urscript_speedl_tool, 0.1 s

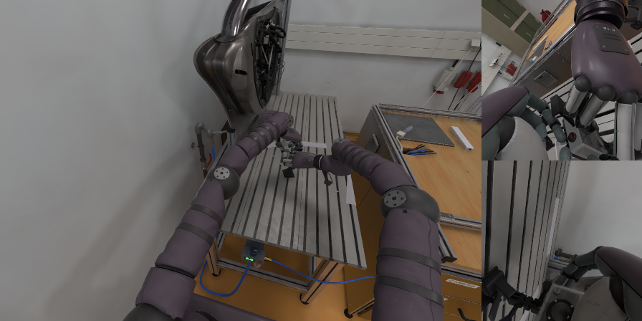R 263 660 738, -9 50 86, -99 0 -10, 65, tips 14 3 140, 23 83 141, 6 83 141, -9 36 57, -23 35 52. L 240 633 765, 7 97 22, -98 10 -16, 0, tips 17 -31 122, 17 -54 123, 7 -35 77, -9 -33 68, -22 -33 60. Camera 785, 0 67 74, 100 0 0

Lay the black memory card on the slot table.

speedl(in_tool([0.000, 0.000, 0.000, 0.00, 0.00, 0.00]), a=5) # right
rq_move(143) # right
set_thumb([0.000, 0.000, 0.000]) # right
set_index([0.000, 0.000, 0.000]) # right
set_middle([0.000, 0.000, 0.000]) # right
set_ring([0.000, 0.000, 0.000]) # right
set_little([0.000, 0.000, 0.000]) # right
speedl(in_tool([0.006, 0.001, 0.012, 0.00, 0.00, 0.00]), a=5) # left
rq_move(255) # left
set_thumb([0.000, 0.000, 0.000]) # left
set_index([0.000, 0.000, 0.000]) # left
set_middle([0.000, 0.000, 0.000]) # left
set_ring([0.000, 0.000, 0.000]) # left
set_little([0.000, 0.000, 0.000]) # left
